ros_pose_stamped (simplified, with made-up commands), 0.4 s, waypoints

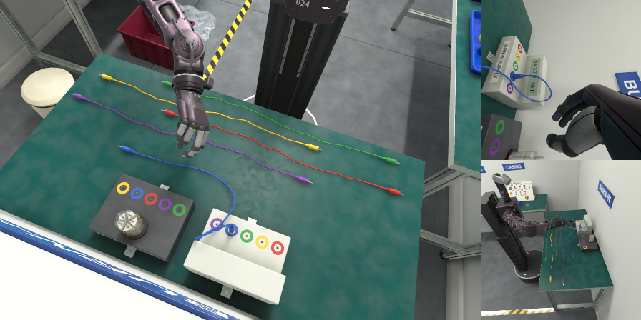R 598 -208 194, 68 -27 -68, 58 76 29, 17, tips 13 24 104, 19 54 105, 5 54 105, -8 34 55, -18 33 50. Base. Camera 848 -58 713, -44 -5 -90, -23 97 6
pose: {position: {x: 0.5977, y: -0.2080, z: 0.1944}, orientation: {x: 0.348, y: 0.848, z: 0.007, w: 0.400}}
gripper: {position: 0.0169}
thumb: {thumb_x: 0.0130, thumb_y: 0.0244, thumb_z: 0.1040}
index: {index_x: 0.0194, index_y: 0.0541, index_z: 0.1048}
middle: {middle_x: 0.0053, middle_y: 0.0538, middle_z: 0.1052}
ring: {ring_x: -0.0081, ring_y: 0.0343, ring_z: 0.0549}
little: {little_x: -0.0179, little_y: 0.0326, little_z: 0.0499}
base: {forward: 0.0000, left: 0.0000, turn_left: 0.000}

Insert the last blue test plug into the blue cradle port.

pose: {position: {x: 0.5734, y: -0.3074, z: 0.1732}, orientation: {x: 0.520, y: 0.812, z: -0.006, w: 0.264}}
gripper: {position: 0.0175}
thumb: {thumb_x: 0.0129, thumb_y: 0.0246, thumb_z: 0.1043}
index: {index_x: 0.0194, index_y: 0.0540, index_z: 0.1048}
middle: {middle_x: 0.0053, middle_y: 0.0537, middle_z: 0.1052}
ring: {ring_x: -0.0081, ring_y: 0.0343, ring_z: 0.0550}
little: {little_x: -0.0177, little_y: 0.0325, little_z: 0.0500}
base: {forward: 0.0000, left: -0.0002, turn_left: 0.000}
